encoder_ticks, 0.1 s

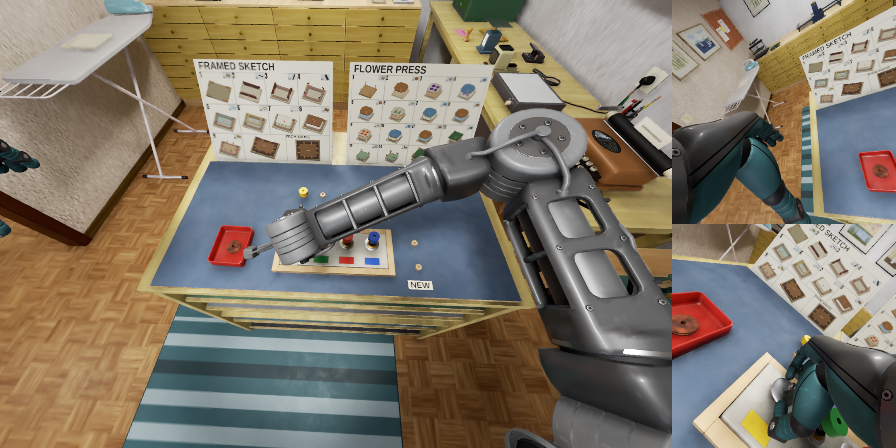R joints 103 26 -112 111 -121 79 -73, 520 -49 908, 0 0 -100, 97 -26 0, 20, tips 17 21 107, 17 69 108, 6 44 67, -10 41 60. L joints 99 53 -61 98 75 -98 40, 560 272 1213, 0 0 -100, -100 0 0, 96, tips 15 12 123, 21 -106 124, 4 -106 125, -13 -107 122. Torso joints 520. Base. Head -24 58. Camera 223 -28 1430, 49 -22 -85, -41 -91 0
3224,2341,778,3311,668,2949,1216,20,17,21,107,17,69,108,6,44,67,-10,41,60,3178,2648,1350,3167,2896,933,2507,96,15,12,123,21,-106,124,4,-106,125,-13,-107,122,520,0,0,2048,1774,2706

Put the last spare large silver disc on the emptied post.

3213,2337,770,3308,653,2943,1225,17,16,23,106,17,66,107,6,44,68,-10,41,60,3178,2648,1350,3167,2896,933,2507,96,15,12,123,21,-106,124,4,-106,125,-13,-107,122,520,0,0,2048,1774,2706
